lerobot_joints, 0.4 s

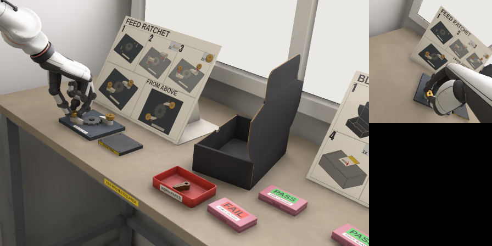R joints -2 17 110 -31 21 29, 689 16 48, 1 0 -100, 98 -18 1, 6, tips 14 59 172, 38 82 178, 5 91 180, -15 61 79, -31 59 72. Torso joints 467. Camera -79 -1116 625, 68 61 -41, 69 -72 7
{"j1.pos": -2.2, "j2.pos": 16.8, "j3.pos": 110.2, "j4.pos": -30.6, "j5.pos": 20.5, "j6.pos": 29.3, "grip.pos": 4, "thumb_x.pos": 13.7, "thumb_y.pos": 59.2, "thumb_z.pos": 172.4, "index_x.pos": 37.7, "index_y.pos": 82.0, "index_z.pos": 178.5, "middle_x.pos": 5.4, "middle_y.pos": 90.9, "middle_z.pos": 180.1, "ring_x.pos": -14.7, "ring_y.pos": 60.7, "ring_z.pos": 79.3, "little_x.pos": -31.3, "little_y.pos": 59.3, "little_z.pos": 72.0, "t1.pos": 466.8}

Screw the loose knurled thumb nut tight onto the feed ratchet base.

{"j1.pos": -1.9, "j2.pos": 18.6, "j3.pos": 108.3, "j4.pos": -31.1, "j5.pos": 20.9, "j6.pos": 29.9, "grip.pos": 7, "thumb_x.pos": 13.8, "thumb_y.pos": 57.7, "thumb_z.pos": 172.2, "index_x.pos": 38.1, "index_y.pos": 85.4, "index_z.pos": 178.2, "middle_x.pos": 4.6, "middle_y.pos": 93.1, "middle_z.pos": 179.8, "ring_x.pos": -14.2, "ring_y.pos": 60.3, "ring_z.pos": 79.6, "little_x.pos": -30.3, "little_y.pos": 58.7, "little_z.pos": 72.8, "t1.pos": 466.5}
